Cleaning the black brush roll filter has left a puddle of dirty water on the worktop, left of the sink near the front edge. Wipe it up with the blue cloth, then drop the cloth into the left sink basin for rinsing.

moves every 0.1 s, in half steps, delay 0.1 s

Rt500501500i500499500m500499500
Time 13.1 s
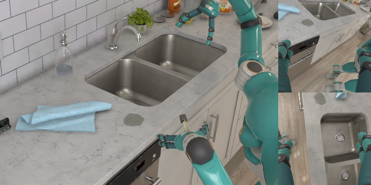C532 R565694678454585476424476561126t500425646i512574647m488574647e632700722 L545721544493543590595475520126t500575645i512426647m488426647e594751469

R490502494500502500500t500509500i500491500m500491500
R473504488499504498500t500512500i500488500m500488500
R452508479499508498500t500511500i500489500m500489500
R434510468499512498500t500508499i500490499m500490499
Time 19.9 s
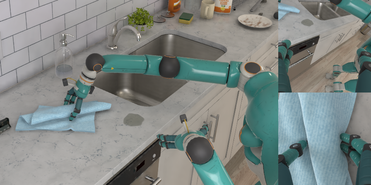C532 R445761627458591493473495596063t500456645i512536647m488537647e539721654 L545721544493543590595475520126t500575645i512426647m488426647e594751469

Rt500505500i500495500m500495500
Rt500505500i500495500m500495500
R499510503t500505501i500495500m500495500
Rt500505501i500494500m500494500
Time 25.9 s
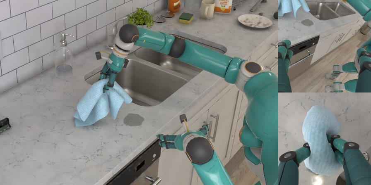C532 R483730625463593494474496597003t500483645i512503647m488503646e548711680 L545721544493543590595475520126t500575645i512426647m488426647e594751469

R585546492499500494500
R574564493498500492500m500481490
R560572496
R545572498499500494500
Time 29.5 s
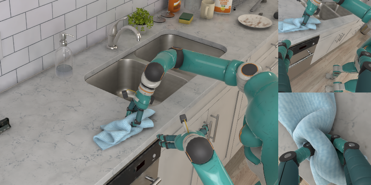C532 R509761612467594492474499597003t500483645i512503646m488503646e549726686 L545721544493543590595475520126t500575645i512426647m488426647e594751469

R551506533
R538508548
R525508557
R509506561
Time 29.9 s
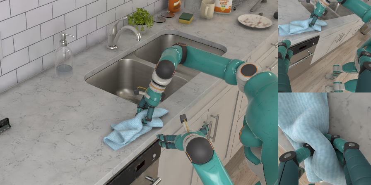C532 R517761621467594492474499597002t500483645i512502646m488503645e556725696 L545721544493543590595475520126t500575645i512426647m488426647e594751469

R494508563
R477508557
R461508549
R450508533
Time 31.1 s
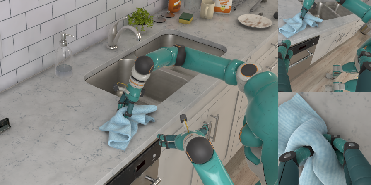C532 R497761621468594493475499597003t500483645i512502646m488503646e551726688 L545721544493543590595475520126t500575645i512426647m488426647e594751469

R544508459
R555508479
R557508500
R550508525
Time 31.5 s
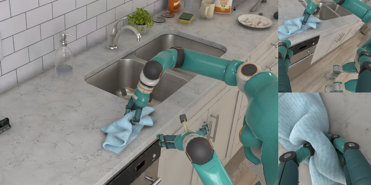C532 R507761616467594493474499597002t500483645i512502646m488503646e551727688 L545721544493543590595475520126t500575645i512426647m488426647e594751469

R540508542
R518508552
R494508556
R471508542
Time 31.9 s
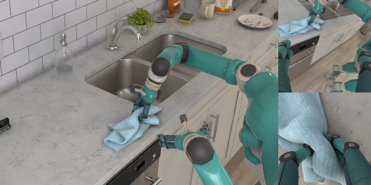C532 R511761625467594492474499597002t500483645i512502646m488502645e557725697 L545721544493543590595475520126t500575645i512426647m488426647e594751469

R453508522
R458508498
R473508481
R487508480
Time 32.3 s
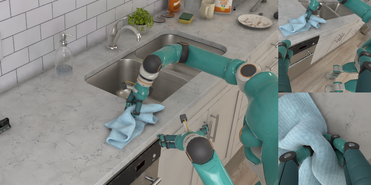C532 R503761625468594492474499597002t500483645i512502646m488503646e555726694 L545721544493543590595475520126t500575645i512426647m488426647e594751469

hold
hold
hold
R500486500
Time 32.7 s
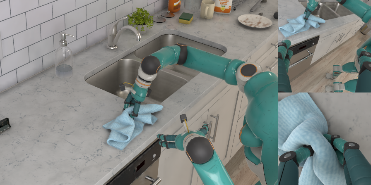C532 R503761625468594493475499597002t500483645i512502646m488503646e554726693 L545721544493543590595475520126t500575645i512426647m488426647e594751469

R498468501
R499442503t500523489i500481490m500484491
R501424506500502500500t500517493i500486493m500488494
R502408508500508500500t500512496i500490496m500492497
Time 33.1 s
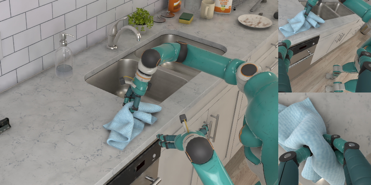C532 R503750625468594493475499597003t500483645i512503646m488503646e553721692 L545721544493543590595475520126t500575645i512426647m488426647e594751469

R503400510500514500500e501432490
R503398517500516500500m500492496e510414497
R504400528500516500500i500489495m500491496e520416503 Le499500498
R507410542499518498500e526432510
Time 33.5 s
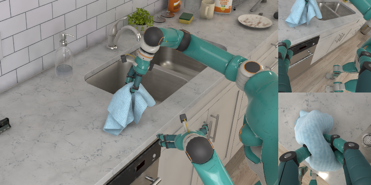C532 R504728629467594497485498599004t500482645i512503647m488504647e555705691 L545722544493543590595475520126t500575645i512426647m488426647e595751469

R508412555498518501500e532440516
R512426571498516501500e542452529
R515444583500516500500t500515494i500487494m500489495e543470536
R515460592500516500500t500518492i500485492m500487493e543484540
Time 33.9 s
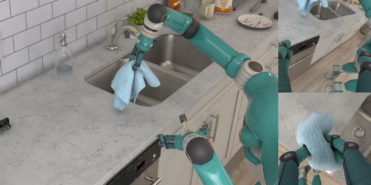C532 R506712644467594500498499600004t500483645i512502647m488504647e564695697 L545721544493543590595475520126t500575645i512426647m488426647e594751469

R515474597500516500500t500520491i500483491m500485492
R515486601500516500500t500523489i500482490m500483491
R517498600500516500500t500525488i500480489m500481490
R517510600500518500500t500526487i500479488m500481489
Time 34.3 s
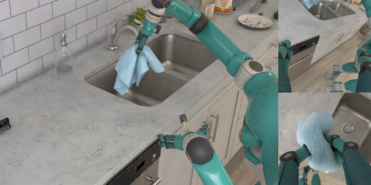C532 R510708666467594504510500599002t500483645i512502647m488503646e574695707 L545721544493543590595475520126t500575645i512426647m488426647e595751469

R516520599500518500500
R516536594502516499500
R515550588502516499500
R514566575500516500500
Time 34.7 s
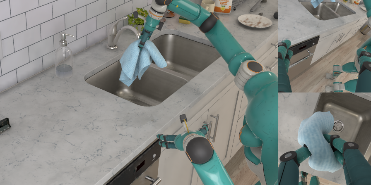C532 R513716687468594508522499597002t500484645i512502647m488503646e588698716 L545721544493543590595475520126t500575645i512426647m488426647e595751469

R511580560500516500500
R507590546500518500500
R506596531500518500500
R504600519501516502500
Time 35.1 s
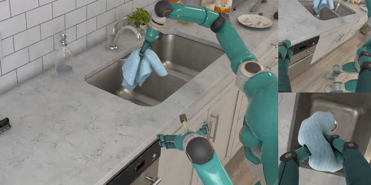C532 R515735697469594512535500594002t500484645i512502647m488503646e599699720 L545721544493543590595475520126t500575645i512426647m488426647e595751469

R503602510501516502500
R501602506500514500500
R501602506500510500500
R500600504
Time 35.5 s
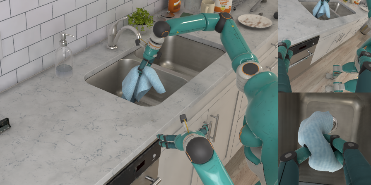C532 R515758699470594515544499590001t500484645i512502647m488503646e601700721 L545721544493543590595475520126t500575645i512426647m488426647e595751469

R502592503
R502580503
R502566503
R501550502
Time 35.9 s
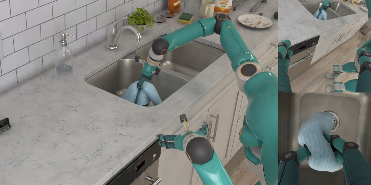C532 R515776699471594515544500590001t500484645i512502647m488503646e599701721 L545721544493543590595475520126t500575645i512426647m488426647e595751469

R501532502
R501516502
R500504500
hold
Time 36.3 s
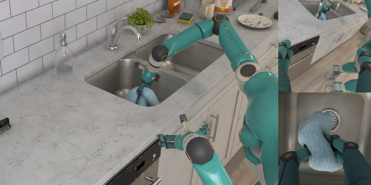C532 R515781700470594515544500590001t500484645i512502647m488503646e598702721 L545721544493543590595475520126t500575645i512426647m488426647e595751469

hold
hold
hold
hold
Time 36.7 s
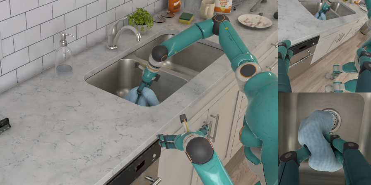C532 R515781700470594515544500590001t500484645i512502647m488503646e598702721 L545721544493543590595475520126t500575645i512426647m488426647e595751469

hold
hold
hold
hold
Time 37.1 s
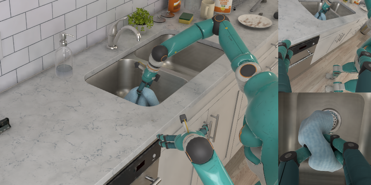C532 R515781700470594515544500590001t500484645i512502647m488503646e598702721 L545721544493543590595475520126t500575645i512426647m488426647e595751469

hold
hold
hold
R499482498
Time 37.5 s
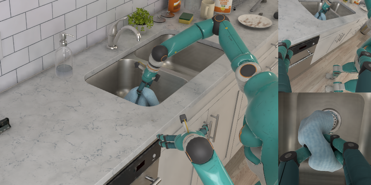C532 R515781700470594515544500590001t500484645i512502647m488503646e598702721 L545721544493543590595475520126t500575645i512426647m488426647e595751469

R498462497
R500442496
R499426494
R498412492
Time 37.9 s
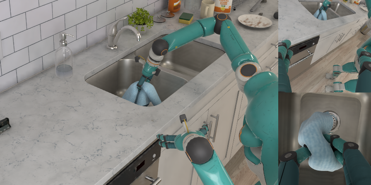C532 R515769699470594515544500590001t500484645i512502647m488503646e600700721 L545721544493543590595475520126t500575645i512426647m488426647e595751469

R498402492498500501500e505500502
R498400492497496499500
R498400492497492499500
R497402490497490499500
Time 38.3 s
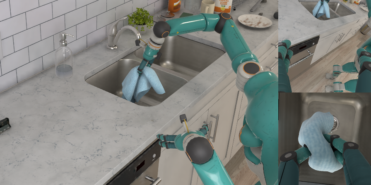C532 R515747697469594513541501591001t500484645i512502647m488503646e601700721 L545721544493543590595475520126t500575645i512426647m488426647e595751469

R497400486497488499500
R495402478499488498500
R491406468500490500500
R487414452498490501500
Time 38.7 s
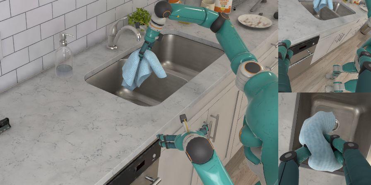C532 R514725693469594509532502595001t500484645i512502647m488503646e594699719 L545721544493543590595475520126t500575645i512426647m488426647e595751469

R484424438497488499500
R480444424499488498500t500523489i500481490m500483491
R479462413500490500500t500517493i500486493m500488494
R478480407498490501500t500511495i500490495m500492496e443488459
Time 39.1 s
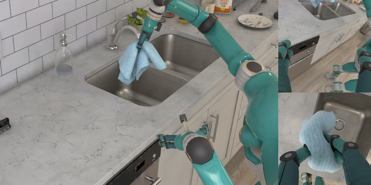C532 R510712677468595505524503597002t500484645i512502647m488503646e579698711 L545721544493543590595475520126t500575645i512426647m488426647e595751469

R478496403498488501500
R478512403498488501500t500512495
R477528405498490501500
R480544415497490499500
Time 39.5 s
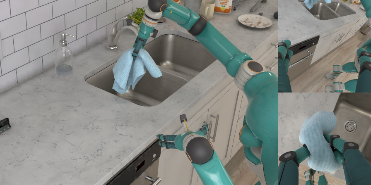C532 R505714655467595502516504599003t500483645i512502647m488503646e568697702 L545721544493543590595475520126t500575645i512426647m488426647e595751469

R481558426497488499500
R484574438498488501500
R488586450498488501500
R492592461498488501500t500514495i500488495m500491496e496524505
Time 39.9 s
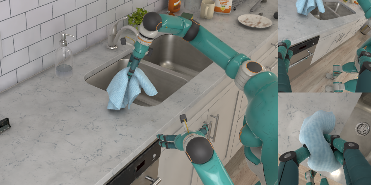C532 R502730641468595498507505600003t500483645i512502647m488503646e562702699 L545721544493543590595475520126t500575645i512426647m488426647e595751469

R494592473498490501500
R497584483498492501500t500516493i500486493m500489494
R498576488t500515494i500487494m500490495
R498564492t500513495i500489495m500492496
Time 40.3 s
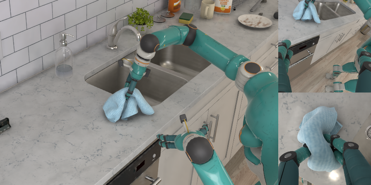C532 R501749636468594495502506600003t500483645i512502647m488503646e562708700 L545721544493543590595475520126t500575645i512426647m488426647e594751469

R499550494t500515494i500487494m500490496
R500538496t500518492i500485492m500488494
R500526496t500520491i500483491m500486493
R499514498t500523489i500481490m500484491
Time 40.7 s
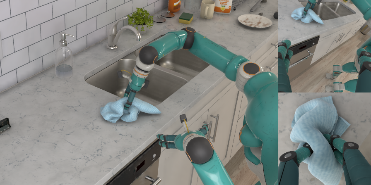C532 R500757635467594495502506600002t500483645i512502647m488502646e561711700 L545721544493543590595475520126t500575645i512426647m488426647e594751469

Rt500525487i500480488m500483490
Rt500526487i500479488m500482490
hold
R502502499
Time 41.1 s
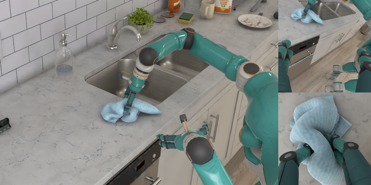C532 R500758635467594495502506600002t500483645i512502647m488502646e561711700 L545721544493543590595475520126t500575645i512426647m488426647e594751469

R508504498
R515504498
R523504496
R529504495
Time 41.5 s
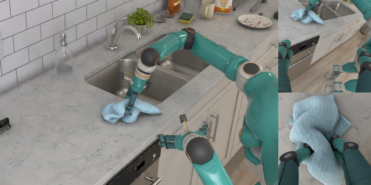C532 R503758634467594495502506600002t500483645i512502647m488502646e562711701 L545721544493543590595475520126t500575645i512426647m488426647e594751469

R534504490
R536504487
R537504484
R539504483
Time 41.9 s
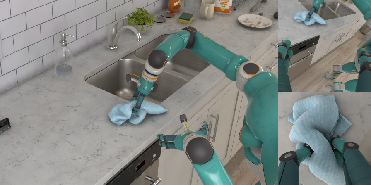C532 R511758632467594495502506600002t500483645i512502647m488502646e563710702 L545721544493543590595475520126t500575645i512426647m488426647e594751469

R539504483
R539504483
R539506483
R539506483
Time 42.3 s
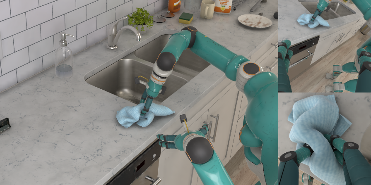C532 R519759628467594495502506600001t500483645i512502647m488502646e563710702 L545721544493543590595475520126t500575645i512426647m488426647e594751469

R539504483
R538504481
R533504477
R525504475
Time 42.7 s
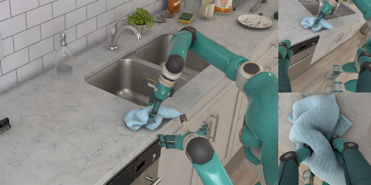C532 R526759624467594495502506600001t500483645i512502647m488502646e561710700 L545721544493543590595475520126t500575645i512426647m488426647e594751469

R501506486
R476506498
R464506509
R460504515
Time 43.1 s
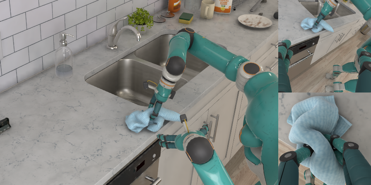C532 R523759623467594494502506600001t500483645i512502647m488502646e560711699 L545721544493543590595475520126t500575645i512426647m488426647e594751469

R461504520
R461506520
R461506520
R461506520
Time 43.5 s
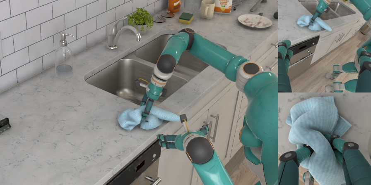C532 R515759626468594494502507600001t500483645i512502647m488502646e560712699 L545721544493543590595475520126t500575645i512426647m488426647e594751469

R462506521
R462506521
R460506522
R459506521
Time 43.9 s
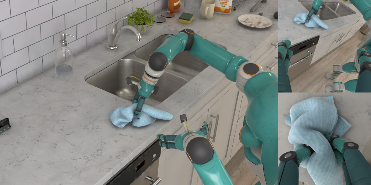C532 R507759630468594494502507600001t500483645i512502647m488502646e560712700 L545721544493543590595475520126t500575645i512426647m488426647e594751469

R461506520
R463506520
R462506521
R464508522
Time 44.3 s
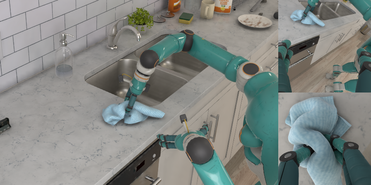C532 R499759634468594494502507600001t500483645i512502647m488502646e560713699 L545721544493543590595475520126t500575645i512426647m488426647e594751469

R482508521
R502506520
R520506507
R530506492
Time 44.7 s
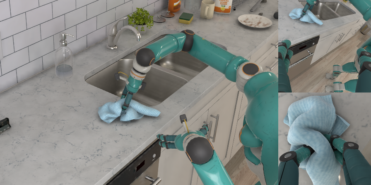C532 R499759636467594494502507600001t500483645i512502647m488502646e561713701 L545721544493543590595475520126t500575645i512426647m488426647e594751469

R529506486
R524506486
R515506494
R506506499
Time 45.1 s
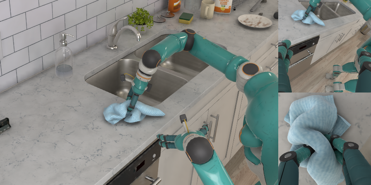C532 R504760634467594494502507600001t500483645i512502647m488502646e562713701 L545721544493543590595475520126t500575645i512426647m488426647e594751469

hold
hold
R501484502
R502466503
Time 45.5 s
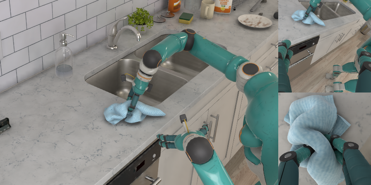C532 R504758634467594494502507600002t500483645i512502647m488502646e562713701 L545721544493543590595475520126t500575645i512426647m488426647e594751469

R502442503
R500422504t500521491i500483491m500486493
R501406506502504499500t500515494i500488494m500491495
R502400508502510499500t500512495i500490495m500493496
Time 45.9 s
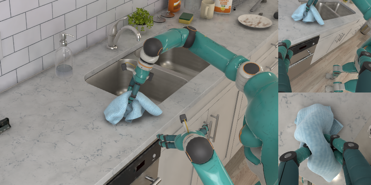C532 R504742636468594496503506600002t500483645i512502647m488502646e561708700 L545721544493543590595475520126t500575645i512426647m488426647e594751469

R503396517502512499500
R505398529502510499500
R508408543502510499500e513462499
R510416559502510499500e526458510
